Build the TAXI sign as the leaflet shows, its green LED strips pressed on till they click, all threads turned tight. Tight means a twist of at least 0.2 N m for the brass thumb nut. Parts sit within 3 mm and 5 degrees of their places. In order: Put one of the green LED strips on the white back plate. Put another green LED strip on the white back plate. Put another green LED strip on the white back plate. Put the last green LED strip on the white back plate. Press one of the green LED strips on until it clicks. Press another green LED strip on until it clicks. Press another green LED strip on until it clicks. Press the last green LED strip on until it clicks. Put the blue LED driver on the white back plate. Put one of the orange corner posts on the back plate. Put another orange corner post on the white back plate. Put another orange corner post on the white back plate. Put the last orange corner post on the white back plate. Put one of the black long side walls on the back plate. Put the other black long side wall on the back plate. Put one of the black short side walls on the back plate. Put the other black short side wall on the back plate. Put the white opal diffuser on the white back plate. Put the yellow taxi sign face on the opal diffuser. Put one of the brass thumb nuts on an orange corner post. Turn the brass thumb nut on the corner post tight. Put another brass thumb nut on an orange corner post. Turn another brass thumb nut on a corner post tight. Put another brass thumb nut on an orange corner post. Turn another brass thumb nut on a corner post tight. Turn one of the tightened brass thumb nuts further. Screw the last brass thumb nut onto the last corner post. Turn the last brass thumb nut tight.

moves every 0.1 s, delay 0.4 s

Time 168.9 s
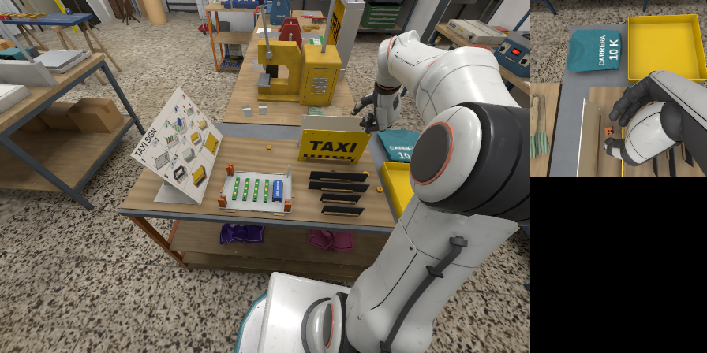C550 R589614415472574561577556468032t521540677i534593678m509593678r486557594l470555585e551536283 E511551

R527500517505515509500
R526500516505515508500
R526500516504515508500
R527500518504516508500
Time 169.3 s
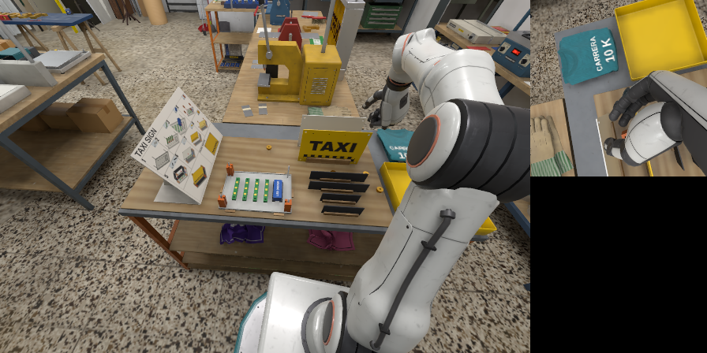C550 R601614424478568570560566455032t521540677i534593678m509593678r486557594l470555585e556540292 E511551

R527500519505516509500
R526501518505515508500
R527503518505515508500
R525507517504515508500
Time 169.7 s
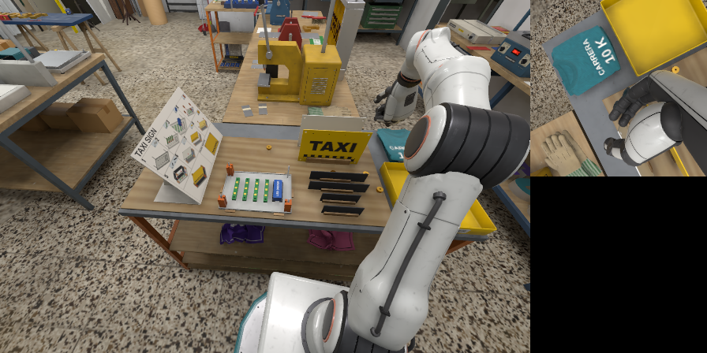C550 R613614432487561578539576447032t521540677i534593678m509593678r486557594l470555585e563547301 E511551

R522516515504514508500
R516523512504511506500
R509524506504508504500
R503520501503505502500
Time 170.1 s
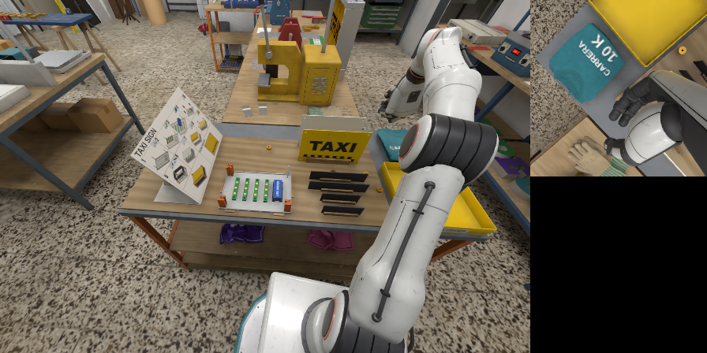C551 R625615441499556583515582445032t521540677i534593678m509593678r486557594l470555585e570558311 E511551

R500511499
hold
hold
R499499498
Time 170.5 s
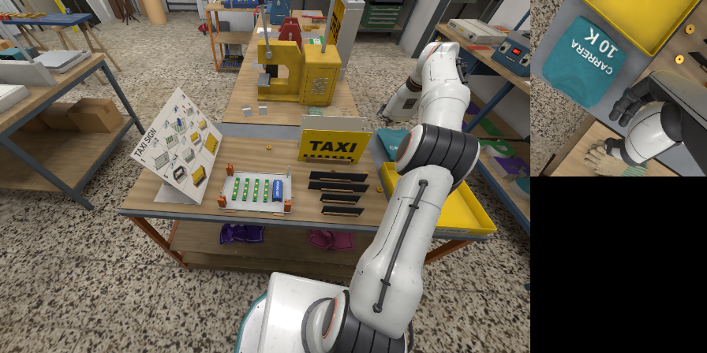C551 R632625446508552585499585448032t521540677i534593678m509593678r486557594l470555585e575567317 E511551

Rt501500500i500501500
Rt521509499i501519502m500507502r500499502
Rt556533488i503551497m500540507r499500524l500499505
Rt568559467i504585478m499586494r495538568l495511541
Rt546576446i502583461m498599473r488611564l482559562
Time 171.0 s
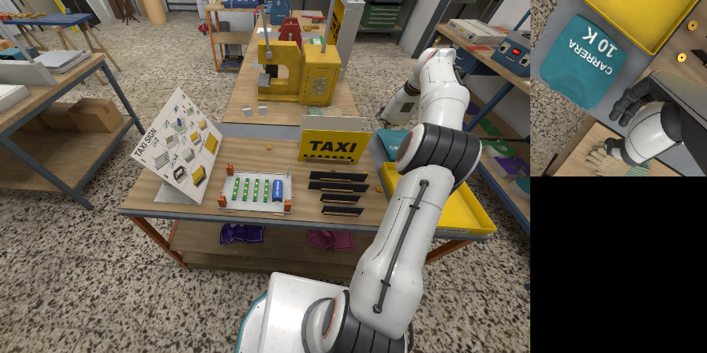C551 R632627446508552585499586448032t521540677i534593678m509593678r486557594l470555585e575566316 E511551

Rt501576439i500549469m497576461r491637517l468606533
Rt484548461i499518484r495601474l479598495
Rt484520485i500508492m499513487l493553477
Rt491504501r500513488l502516487
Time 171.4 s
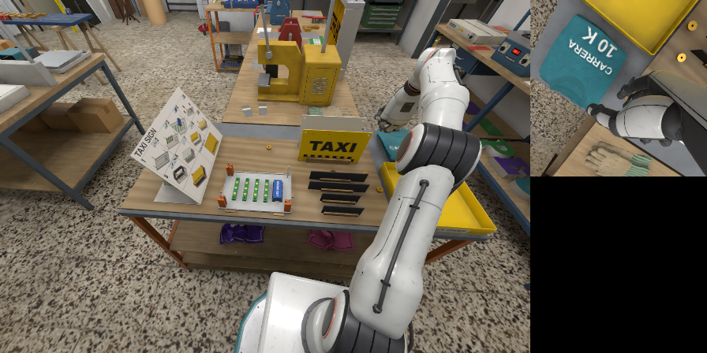C551 R632627446508552585499585448058t590585655i538667667m509662681r483575651l471560615e575566316 E511551

R498499499t496501500l502508492
R490499499
R480498500l500503497
R473498501500500500500
